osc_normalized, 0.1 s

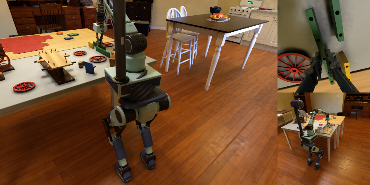R 692 3 866, 24 5 -97, -19 98 0, 11. Base. Camera -789 444 1320, 73 -43 -54, -49 -87 3

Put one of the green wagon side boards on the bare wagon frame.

[-0.023, 0.028, 0.097, 0.000, 0.000, 0.000, 1.00, 0.000, 0.000, 0.000]
